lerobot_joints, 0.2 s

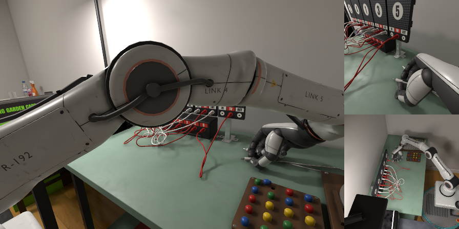R joints 41 57 51 -103 -100 147, 672 -298 778, -18 48 -86, 93 37 1, 4, tips 25 48 154, 25 85 156, 9 62 105, -14 57 94, -31 55 85. Torso joints 328. Base. Camera 131 -386 1097, 77 58 -28, 59 -81 -6
{"j1.pos": 41.3, "j2.pos": 56.5, "j3.pos": 50.9, "j4.pos": -102.6, "j5.pos": -99.6, "j6.pos": 147.2, "grip.pos": 3, "thumb_x.pos": 25.4, "thumb_y.pos": 48.0, "thumb_z.pos": 154.3, "index_x.pos": 25.3, "index_y.pos": 84.8, "index_z.pos": 156.4, "middle_x.pos": 9.0, "middle_y.pos": 61.8, "middle_z.pos": 105.2, "ring_x.pos": -13.8, "ring_y.pos": 57.3, "ring_z.pos": 94.0, "little_x.pos": -30.6, "little_y.pos": 55.1, "little_z.pos": 85.0, "t1.pos": 328.0, "forward.pos": 0.0, "left.pos": 0.0, "turn_left.pos": 0.0}

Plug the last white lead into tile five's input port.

{"j1.pos": 41.1, "j2.pos": 57.1, "j3.pos": 50.2, "j4.pos": -102.6, "j5.pos": -99.9, "j6.pos": 147.4, "grip.pos": 3, "thumb_x.pos": 24.8, "thumb_y.pos": 48.2, "thumb_z.pos": 154.4, "index_x.pos": 25.4, "index_y.pos": 85.2, "index_z.pos": 157.1, "middle_x.pos": 8.8, "middle_y.pos": 62.0, "middle_z.pos": 106.0, "ring_x.pos": -13.8, "ring_y.pos": 57.4, "ring_z.pos": 94.1, "little_x.pos": -30.3, "little_y.pos": 55.1, "little_z.pos": 85.0, "t1.pos": 327.8, "forward.pos": -0.1, "left.pos": 0.0, "turn_left.pos": 0.0}
